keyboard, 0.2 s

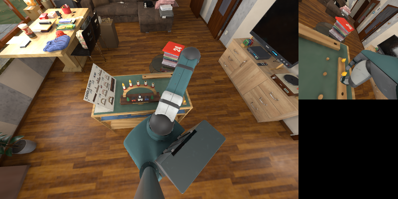R 310 841 687, 0 100 0, 44 0 90, 15, tips 15 26 124, 15 68 125, 7 44 74. Base. Camera 1709, 0 87 50, 100 0 0

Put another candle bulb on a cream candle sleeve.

> d20 f11 w5 e2 x1
